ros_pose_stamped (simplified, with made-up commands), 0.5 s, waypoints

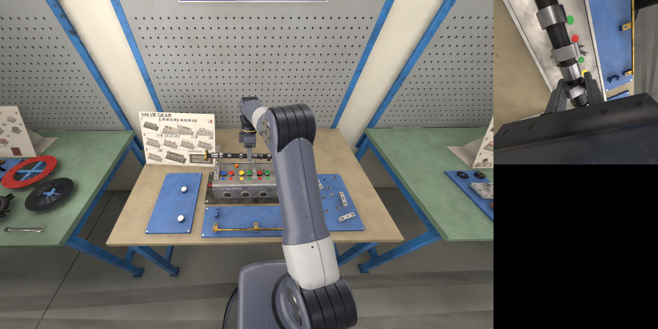R 580 142 209, -25 0 -97, -97 -2 25, 30. Base. Head 0 48. Camera 22 154 778, 67 0 -74, 0 -100 0
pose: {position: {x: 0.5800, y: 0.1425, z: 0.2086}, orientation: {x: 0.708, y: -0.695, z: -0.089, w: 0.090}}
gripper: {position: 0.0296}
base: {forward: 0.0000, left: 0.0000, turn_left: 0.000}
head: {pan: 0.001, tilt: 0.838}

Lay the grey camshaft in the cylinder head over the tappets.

pose: {position: {x: 0.5695, y: 0.1411, z: 0.1823}, orientation: {x: 0.708, y: -0.695, z: -0.089, w: 0.090}}
gripper: {position: 0.0000}
base: {forward: 0.0000, left: -0.0004, turn_left: 0.000}
head: {pan: 0.000, tilt: 0.837}
